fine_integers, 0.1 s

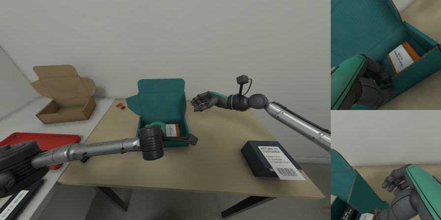R 577 -139 147, -3 85 -52, 100 3 -1, 40, tips 15 19 125, 21 74 126, 4 75 125, -13 73 121, -28 75 109. L 454 18 55, 13 1 -99, -99 -2 -13, 0, tips 16 -37 124, 25 -52 125, 5 -52 125, -12 -52 121, -28 -52 110. Base. Head 0 29. Camera 173 -1 453, 77 0 -63, 0 -100 0
57691,-13883,14697,-15775,-16160,-8715,4027,1514,1927,12450,2097,7421,12560,421,7487,12543,-1284,7321,12131,-2791,7494,10937,45353,1836,5451,-21684,21312,-1405,23,1621,-3691,12428,2487,-5236,12497,468,-5192,12542,-1246,-5191,12136,-2767,-5209,10956,0,0,0,-15,5009

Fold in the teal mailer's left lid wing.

57575,-13869,14699,-15797,-16225,-8727,3211,1521,2246,12442,2095,6911,12511,421,6998,12535,-1286,7101,12132,-2790,7194,10939,45275,2236,7790,-21770,21245,-1480,220,1621,-3619,12346,2566,-5438,12445,466,-5446,12491,-1244,-5440,12136,-2719,-5414,10905,-1,21,4,-23,5009
